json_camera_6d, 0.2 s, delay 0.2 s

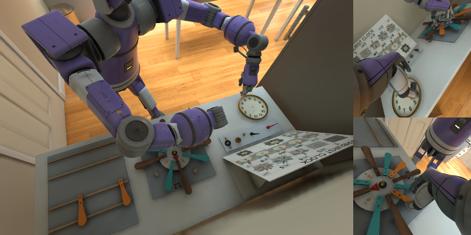R 48 79 775, 2 60 80, -81 -46 37, 29, tips 15 24 125, 24 69 126, 7 69 125, -10 40 66. L 321 -138 843, -3 47 88, 6 -88 48, 21, tips 17 -21 107, 17 -72 108, 6 -43 74, -10 -40 66. Base. Camera 785, 3 -48 -88
{"right": {"position": [0.048, 0.079, 0.775], "rotation": [-0.590, 0.654, -0.474, -0.807, -0.462, 0.368], "gripper": 0.029, "thumb": [0.015, 0.024, 0.125], "index": [0.024, 0.069, 0.126], "middle": [0.007, 0.069, 0.125], "ring": [-0.010, 0.040, 0.066]}, "left": {"position": [0.321, -0.138, 0.843], "rotation": [-0.998, -0.068, 0.007, 0.063, -0.878, 0.475], "gripper": 0.021, "thumb": [0.017, -0.021, 0.107], "index": [0.017, -0.072, 0.108], "middle": [0.006, -0.043, 0.074], "ring": [-0.010, -0.040, 0.066]}, "base": [0.000, 0.000, 0.000]}

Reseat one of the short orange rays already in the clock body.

{"right": {"position": [0.045, 0.078, 0.776], "rotation": [-0.594, 0.655, -0.468, -0.794, -0.382, 0.473], "gripper": 0.029, "thumb": [0.016, 0.024, 0.125], "index": [0.024, 0.068, 0.126], "middle": [0.007, 0.069, 0.125], "ring": [-0.010, 0.040, 0.066]}, "left": {"position": [0.321, -0.138, 0.843], "rotation": [-0.998, -0.068, 0.007, 0.063, -0.878, 0.475], "gripper": 0.022, "thumb": [0.017, -0.021, 0.107], "index": [0.017, -0.072, 0.108], "middle": [0.006, -0.043, 0.073], "ring": [-0.010, -0.040, 0.066]}, "base": [0.000, 0.000, 0.000]}
